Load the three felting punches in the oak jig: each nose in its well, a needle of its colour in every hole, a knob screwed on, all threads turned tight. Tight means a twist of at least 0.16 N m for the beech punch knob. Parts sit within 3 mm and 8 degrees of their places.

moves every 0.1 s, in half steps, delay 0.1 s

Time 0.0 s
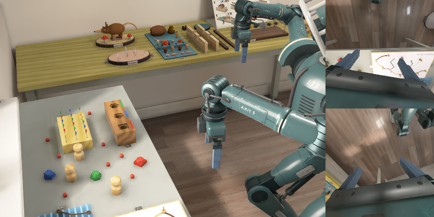C531 R582683654500600500507500400110e647650686 L534682484500600499506499400110e595638442

hold
B501499500
B505496502
B510492504
B515488505
B519485507
B524481509
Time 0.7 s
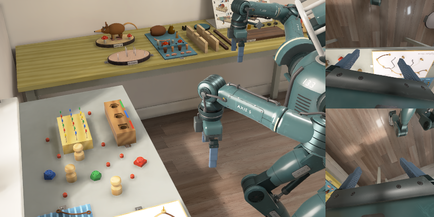C531 R576683656500600500508500400110e639650690 L530682487500600499507499400110e591638445

B528478510
B533474511
B536472513
B540469515
B542467515
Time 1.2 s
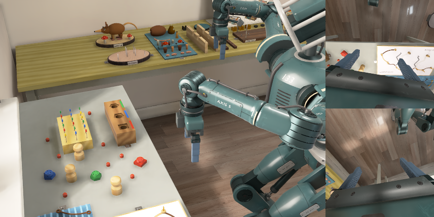C531 R551683666500600500512500401110e614650702 L513682494500600499512499401110e577638455

B544465516
B547463517
B549462518
B549461517
B550461518
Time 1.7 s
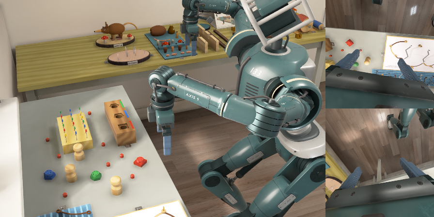C531 R522683676500600500518500402110e579650717 L493682502500600499517499402110e557638468

B550461518
B550461518
B548462517
B546464517
B545465516
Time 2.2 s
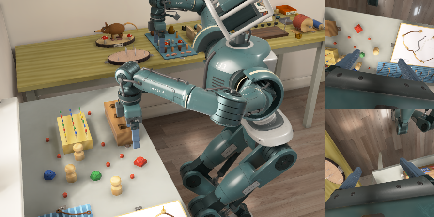C531 R484683686500600500525500403110e541650730 L467682511500600499524499403110e536638480

B543466515
B540468514
B536472513
B533475512
B529477511
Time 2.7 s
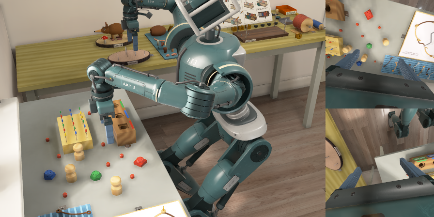C531 R455683692500600500530500405110e511650739 L448682516500600499529499404110e518638489

B525480509
B520484507
B515488505
B510492504
B506495502
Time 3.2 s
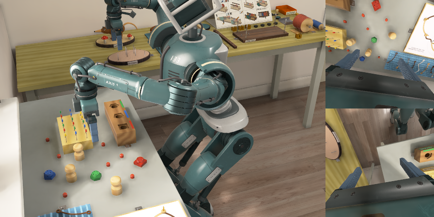C531 R442683694500600500532500405110e496650742 L439682518500600499531499405110e509638493

hold
hold
hold
L500516503500500500460
L499534508500500500460
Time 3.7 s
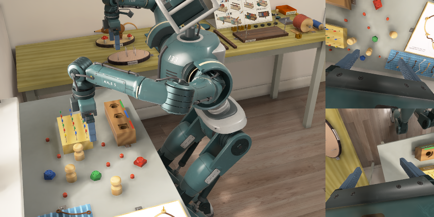C531 R441683694500600500532500405110e495650743 L438683519500600499532499405110e509639493

L499562514500498500460
L500586518500498500460
L501602523500500500460e491534492
L501600523500500500463e489528496
L500594518e487528497
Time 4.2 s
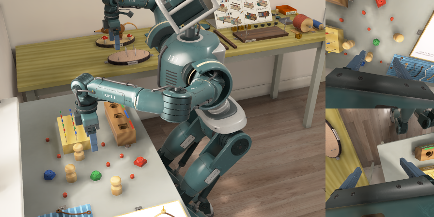C531 R441683694500600500532500405110e495650743 L438705524500600499532499405065e506646491

L499582514501498502500e486530499
L499574508e490528498
L500566503e493524498
L500554500
L500540500
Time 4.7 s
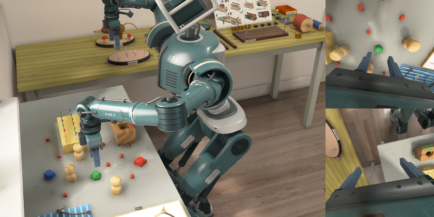C531 R441683694500600500532500405110e495650743 L438724526500600500533500406046e504653491

L500522500
hold
hold
hold
L497512500
L493524501
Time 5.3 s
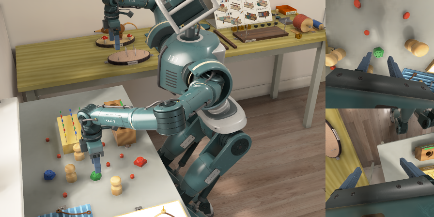C531 R441683694500600500532500405110e495650743 L437728526499600500533500406046e503655491

L491532502
L491530502
L496528501
L498522501
L500512500
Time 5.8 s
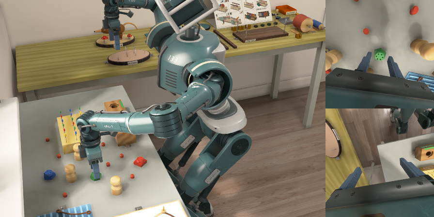C531 R441683694500600500532500405110e495650743 L436735526500600500533500406046e500658492

hold
hold
L500500500500500500460
L500500500500500500460
L500500500500500500460
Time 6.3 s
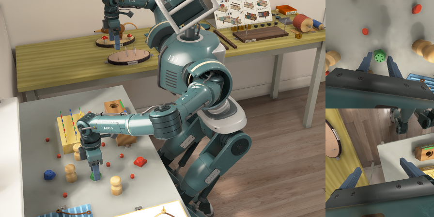C531 R441683694500600500532500405110e495650743 L436736526500600500533500406034e500658492

L500500500500500500466
hold
hold
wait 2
L500484500
L500466500
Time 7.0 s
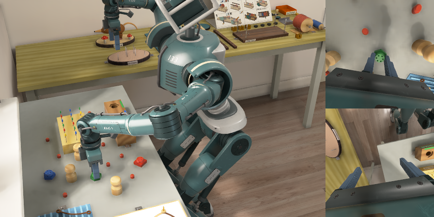C531 R441683694500600500532500405110e495650743 L436735526500600500533500406027e500658492

L500436500e510468500
L501416502e510460502
L501400507e511456504
L502406519
L504432551
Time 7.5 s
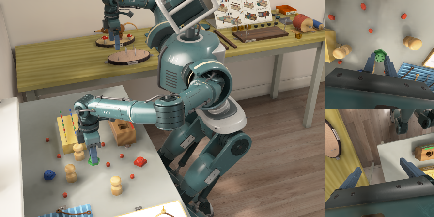C531 R441683694500600500532500405110e495650743 L436713528499600500533500406027e503649492

L506466583500502497500
L509488602
L508496605500502500500e457480536
L511502605e455482540
L510500606e451482548
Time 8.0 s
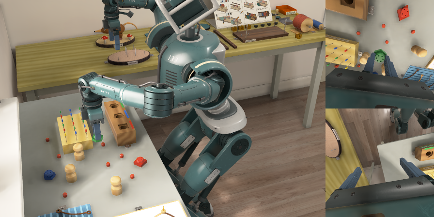C531 R441683694500600500532500405110e495650743 L439709555500600499532499405027e493643501

L508502605502502499500e451488551
L508500605e450488556
L510500603e451490561
L510500603501502502500e454490567
L508500605e454492574
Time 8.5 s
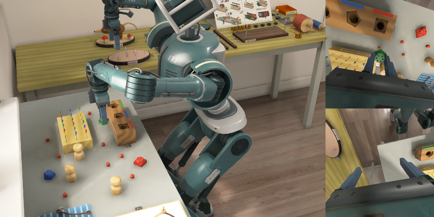C531 R441683694500600500532500405110e495650743 L441709581500600500530500405027e479640517

L507498603500502500500e457492577
L508498605e459496583
L508500605e465498583
L510502606501502502500e470500587
L509502602e476502587
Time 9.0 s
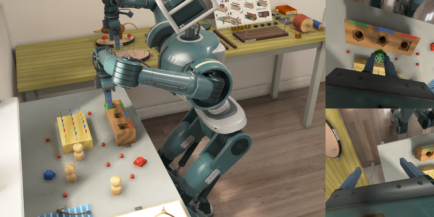C531 R441683694500600500532500405110e495650743 L443709611500600500529500404027e469639539

L508514589e481510578
L506526570e485516564
L502536543502502499500e489518540
L500534516e491518518
L500520503500500500500
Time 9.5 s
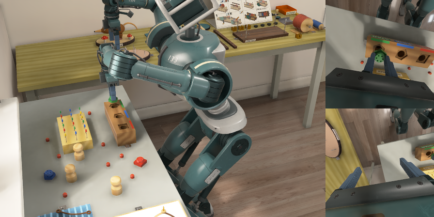C531 R441683694500600500532500405110e495650743 L444716624500600500528500404027e465643553

L500506500
L500500500
hold
L500502500
L503508503
L504516505
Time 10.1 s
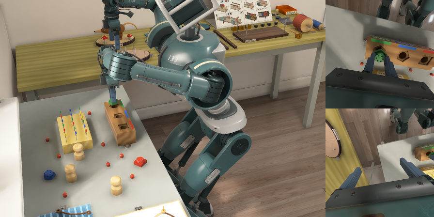C531 R441683694500600500532500405110e495650743 L444717624500600500528500404027e465643554

L504520505500502500500
L501520504
L501518502
L500514500500500500518
L499508498
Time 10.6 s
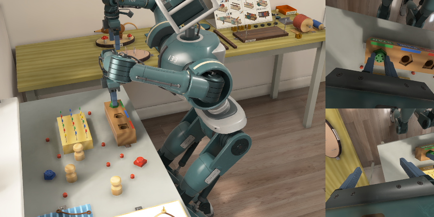C531 R441683694500600500532500405110e495650743 L445722625500600500528500404037e464646555

hold
hold
L500500500
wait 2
L500482500
L499464496
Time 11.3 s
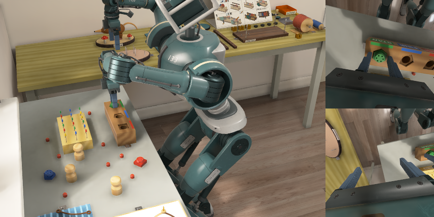C531 R441683694500600500532500405110e495650743 L445721625500600500528500404045e464646555

L487448475
L474446449500498503500
L459464425e516478440
L451486409500498503500
L447500401498498504500
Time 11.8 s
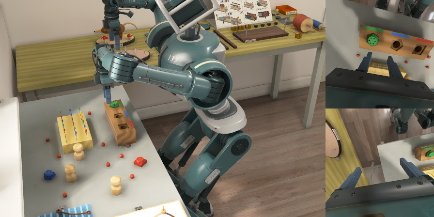C531 R441683694500600500532500405110e495650743 L435711607498600500529500404045e468641542

L446502400
L446502400498500504500
L446500400498498504500e520506445
L446500400498498504500e520504452
L444498401498498504500
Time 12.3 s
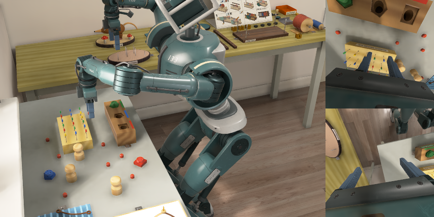C531 R441683694500600500532500405110e495650743 L423711583495600498530500405045e473643526

L447500401498498504500
L447500401498498504500
L446502400498498504500
L446500400498498507500e511510475
L446500400e509510482
